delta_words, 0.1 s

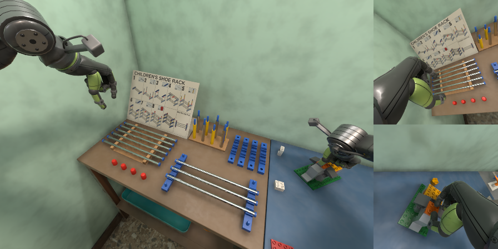R 539 501 352, -2 100 3, 95 1 32, 5, tips 18 31 107, 19 58 108, 6 43 74, -10 40 66, -21 39 60. L -234 235 393, 0 100 0, -17 0 -99, 25, tips 15 -19 125, 15 -75 125, 6 -44 74, -10 -40 67, -21 -39 59. Base. Camera 599, 0 65 76, 100 0 0

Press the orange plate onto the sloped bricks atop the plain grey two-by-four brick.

R near 1 tipnear 1 tipright 1 close 4t500504500i500499500m500500499r500500500l500500500 L right 0 open 1t500500500i501500500m500500500r500500500l500500500 B500500500
